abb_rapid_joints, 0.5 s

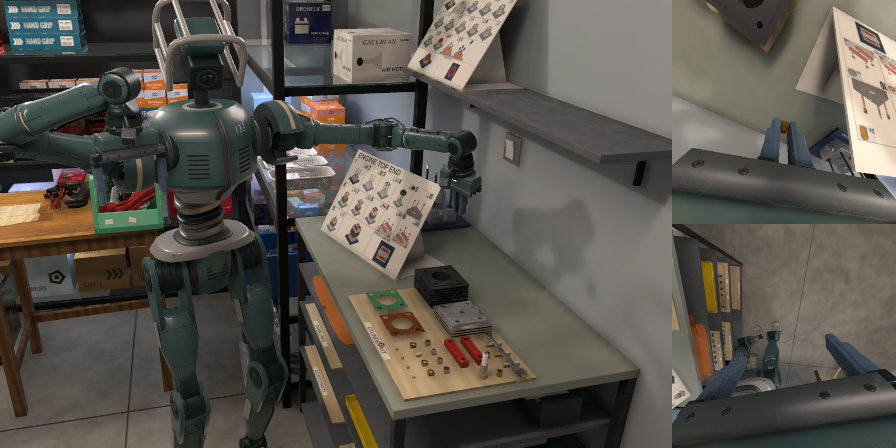R joints 137 62 -103 108 -60 110 -132, 360 -298 418, 0 0 -100, 0 -100 0, 110. L joints 72 71 -62 75 69 -107 -88, 435 573 211, -13 22 -97, -99 -7 12, 11. Torso joints 481. Base. Camera 1524 -628 842, -75 53 -40, 58 82 1
T_ROB_R: MoveAbsJ [137.3,62.4,-103.4,107.8,-59.8,110.4,-131.5], vmax, fine, tool0;
T_ROB_R: g_MoveTo 110.0;
T_ROB_L: MoveAbsJ [71.9,71.1,-61.9,75.0,68.5,-106.6,-87.9], vmax, fine, tool0;
T_ROB_L: g_MoveTo 11.0;
Set_torso [481.3];
Set_base [0.0,0.0,0.0];

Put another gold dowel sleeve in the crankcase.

T_ROB_L: MoveAbsJ [68.8,82.0,-61.7,68.3,64.5,-107.2,-82.6], vmax, fine, tool0;
T_ROB_L: g_MoveTo 8.5;
Set_base [0.1,-0.1,0.0];
